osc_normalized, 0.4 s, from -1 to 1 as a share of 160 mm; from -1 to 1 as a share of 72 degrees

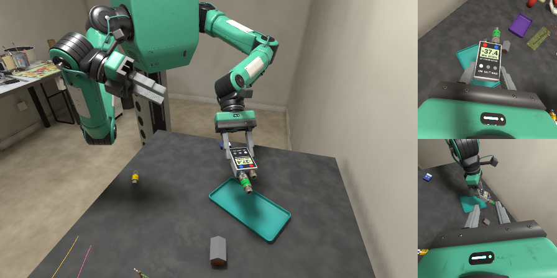R 580 -326 326, 66 62 -43, 64 -17 75, 38. L 733 -184 162, 63 -40 -66, -53 -85 1, 55. Camera 1036 -575 538, -62 56 -56, 66 75 1

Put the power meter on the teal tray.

[0.000, 0.000, 0.000, 0.000, 0.000, 0.000, 0.31, 0.056, -0.037, -0.327, -0.002, -0.006, 0.333, 0.19]
